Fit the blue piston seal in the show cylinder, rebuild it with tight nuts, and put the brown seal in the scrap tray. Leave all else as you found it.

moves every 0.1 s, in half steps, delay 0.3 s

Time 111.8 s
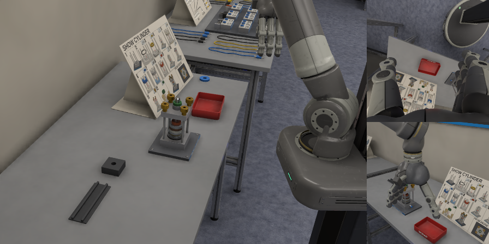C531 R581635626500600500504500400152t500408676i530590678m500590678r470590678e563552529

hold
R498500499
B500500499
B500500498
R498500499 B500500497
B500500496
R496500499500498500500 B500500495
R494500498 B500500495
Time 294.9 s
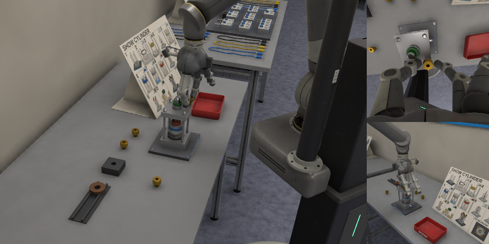C531 R514662560500600500538500593030t500472676i530625657m500526678r470621660e583538516

R513502507500420500500
R532500518500450500500
R524498536500476500500
R493500555
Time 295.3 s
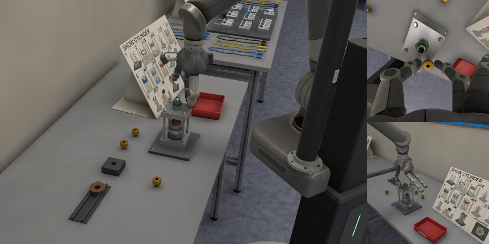C531 R515662560500600500461500592030t500472676i530625657m500526678r470625657e585537518

R476502538e447512488
R484502497500500500500
R490498469
R473498463
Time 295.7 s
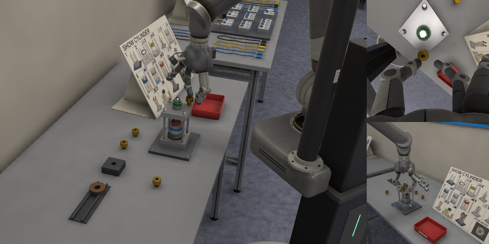C531 R516662569500600500451500587030t500472676i530625657m500526678r470625656e580539519

R457498466
R452498473500502500500
R479500476t500508498
R511500463t500507498
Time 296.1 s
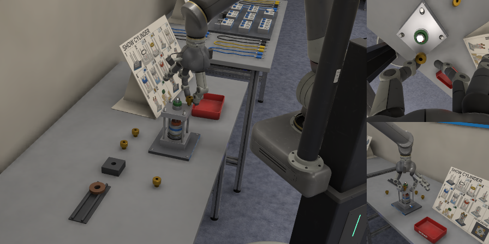C531 R513662563500600500451500587037t500466677i530625657m500526678r470625656e580539517

R530498462t500503499
R533498484t500501500
R532500505t500499500
R540502514
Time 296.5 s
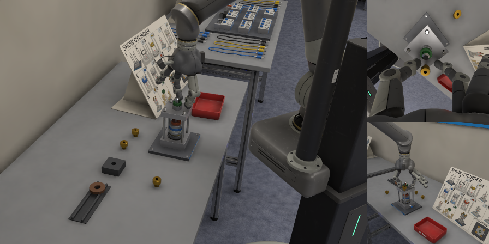C531 R511662556500600500451500587030t500473676i530625657m500526678r470625656e584538517

R544502507m500491498
R541502493m500487497
R515500512m500486496
R478500558m500486496
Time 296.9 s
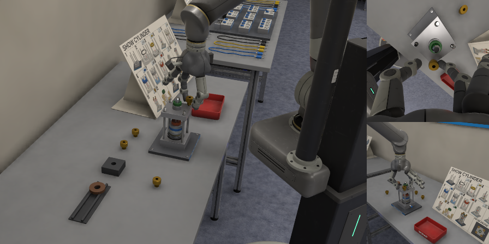C531 R518662557500600500451500587040t500472676i530625657m500535680r470625656e591536520

R453500585m500494498
R465502545m500502501e436514482
R489500490m500505502e491502488
R483498462
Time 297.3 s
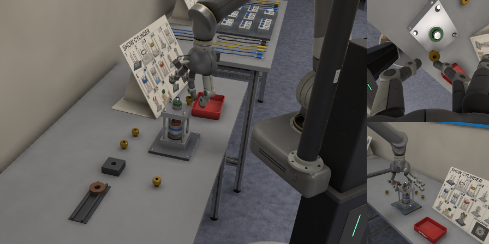C531 R518662565500600500451500587026t500472676i530625657m500521676r470625656e582538519

R465500462
R453498471t500503500
R464498477t500508499
R496500469t500509498m500501500
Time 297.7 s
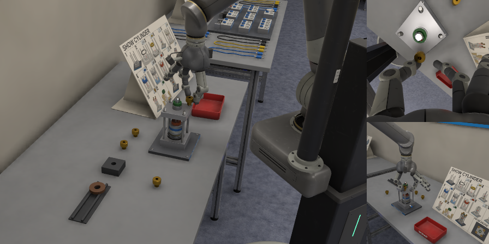C531 R513662563501600500451501587036t500465677i530625657m500525678r470625656e580539516

R523500457t500506499
R533498471t500501500
R533500497t500499500
R537502511
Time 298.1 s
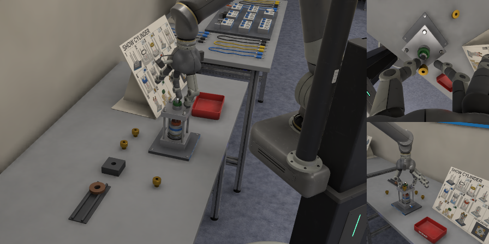C531 R510662557501600500451500587030t500473676i530625657m500525678r470625656e582538516

R543500511m500493499
R542500500m500489498
R531502496m500486497
R498500531m500486497
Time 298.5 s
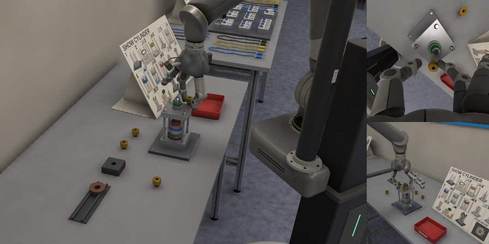C531 R516662557500600500451499587040t500473676i530625657m500536680r470625656e590537520

R465500577m500488497
R455502573m500498500e406520473
R476502519m500504501e463510485
R488496475e505498493
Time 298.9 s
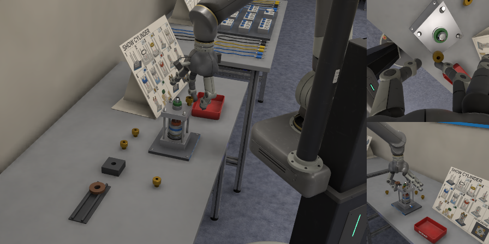C531 R518662565500600500451500587026t500472676i530625657m500521677r470625656e585537519

R475496462m500504501e501498490
R458498464
R454500473t500506499
R470500488t500509498
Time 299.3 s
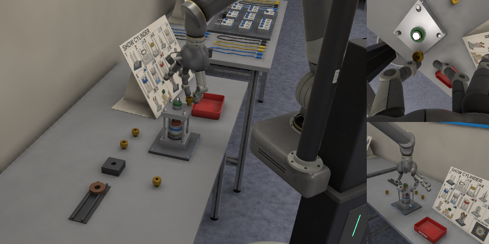C531 R515662566501600500451501587031t500470676i530625657m500524678r470625656e580539516

R489498496t500508499
Rt500506499
hold
Rt500503499
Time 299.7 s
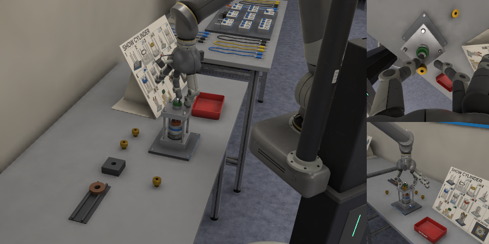C531 R508662561501600500451500587030t500472676i530625657m500525678r470625656e576540514

R508500490t500502499
R521500469
R532500464t500499500
R533500484t500498501
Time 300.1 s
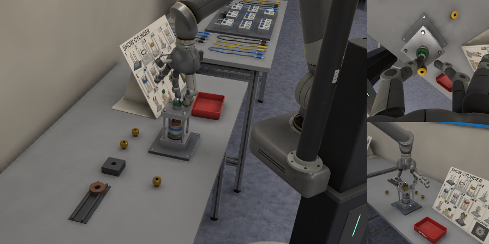C531 R509662559500600500452500587027t500475675i530625657m500525678r470625656e578539514

R533500503t500497501
R538500511
R544502507m500491498
R540502495m500487497
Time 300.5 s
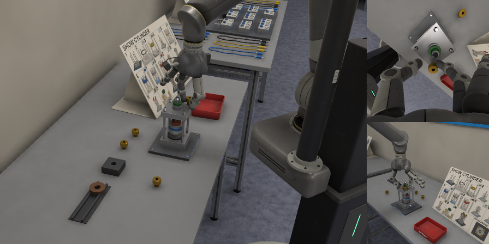C531 R514662556499600500451499587036t500474676i530625657m500533680r470625656e587537518

R519500507m500486497
R483498549m500487497
R456500584m500494499
R461502556m500502501e420518474
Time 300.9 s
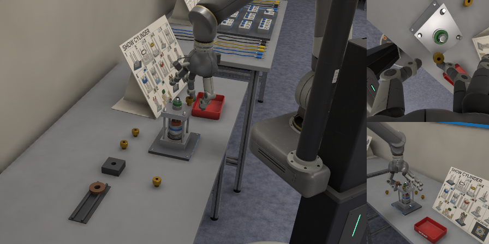C531 R521662558500600500451500587031t500473676i530625657m500526678r470625656e594536521

R485500499m500505501
R486496468
R469500462
R454500467
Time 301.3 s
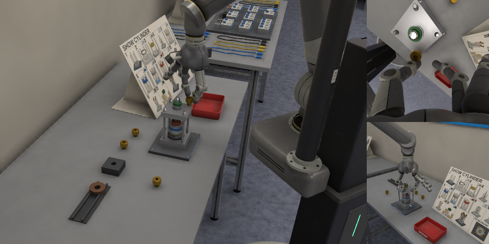C531 R516662567501600500451501587029t500472676i530625657m500524678r470625656e579539516

R457498477t500507498
R486500474t500509497
R516500459t500508498
R532498464t500502499
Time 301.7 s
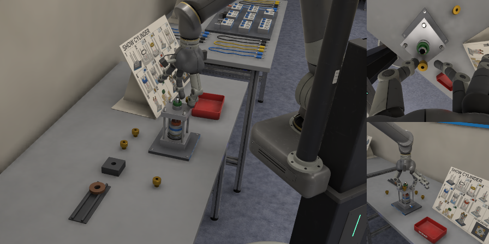C531 R509662561501600500451500587035t500468677i530625657m500526678r470625656e577540514

R533498490t500499500
R533500507t500498501
R542502513m500494499
R545502503m500490499
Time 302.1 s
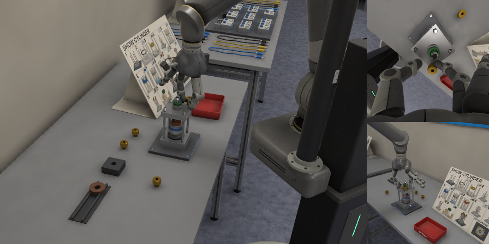C531 R514662556500600500451499587036t500473675i530625657m500532679r470625656e586538516

R537500492m500487497
R510500514m500486497
R476500557m500488497
R455500582m500496499e391520460
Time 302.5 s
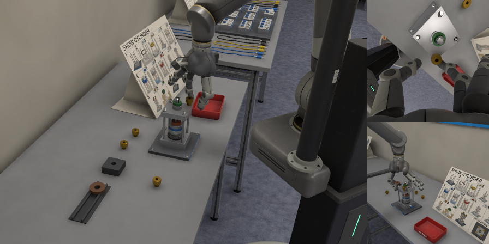C531 R521662557500600500451500587036t500472676i530625657m500531679r470625656e594536521

R466502548m500503501
R489500494m500505501
R486498468
R467500461
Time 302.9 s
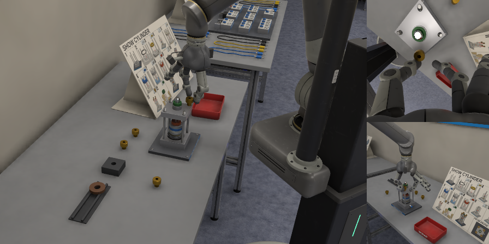C531 R515662569501600500451501587029t500471676i530625657m500522677r470625656e578539516

R455498465t500503499
R459498477t500508498
R490500473t500509498
R519500458t500507498
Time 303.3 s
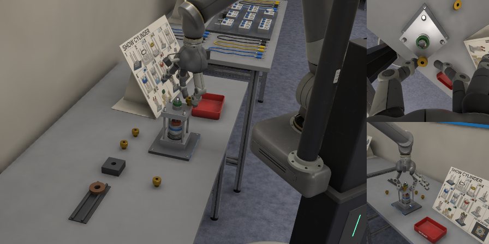C531 R511662562501600500451500587036t500466677i530625657m500525678r470625656e578539514

R531498466t500502499
R532498492t500499500
R535502510m500499500
R542502513t500498501m500494499
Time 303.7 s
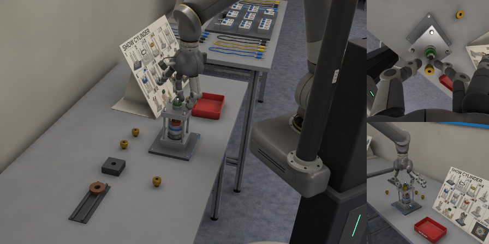C531 R512662555500600500451500587029t500474675i530625657m500527678r470625656e583538515

R544500501m500490499
R537500492m500487498
R509500516m500486497
R477500553m500488497
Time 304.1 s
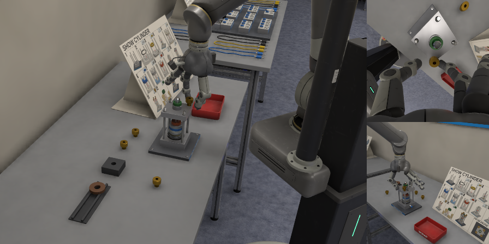C531 R519662557500600500451500587039t500472676i530625657m500534680r470625656e592536520

R459502575m500498499
R467502552m500503501
R488500504m500505501
R488496473
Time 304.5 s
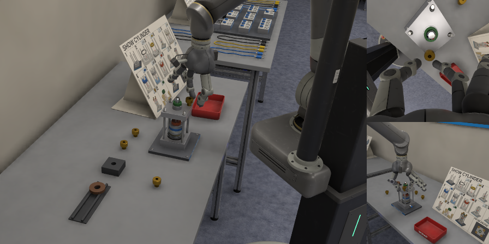C531 R516662566500600500451500587026t500472676i530625657m500521677r470625656e582538516

R473498463t500502499
R457498466
R454498473
R470500488t500509498
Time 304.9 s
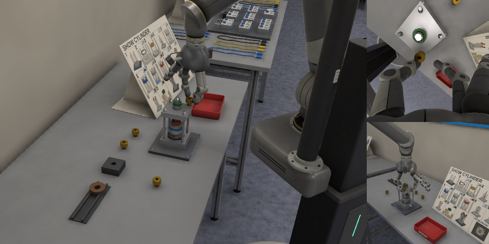C531 R513662563501600500451501587037t500465677i530625657m500525678r470625656e579539515

Rt500508498
R501500498t500506499
hold
hold
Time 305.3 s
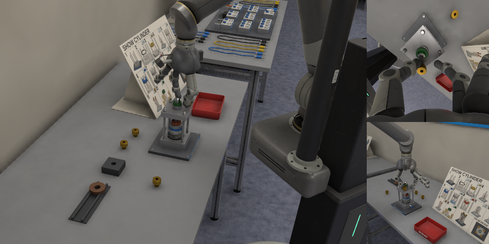C531 R508662561501600500451500587030t500472675i530625657m500526678r470625656e576540513

R514498479
R528498463t500502500
R535498474t500499500
R531500496t500497501
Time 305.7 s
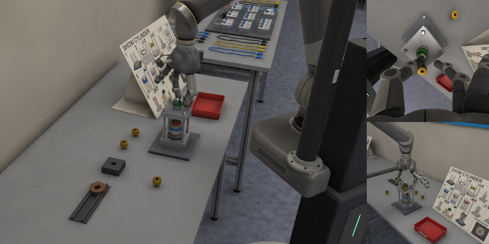C531 R510662558500600500451500587027t500475675i530625657m500526678r470625656e578539513

R531502509
R538502511m500494499
R539502503t500498500m500490498
R529500502m500488498
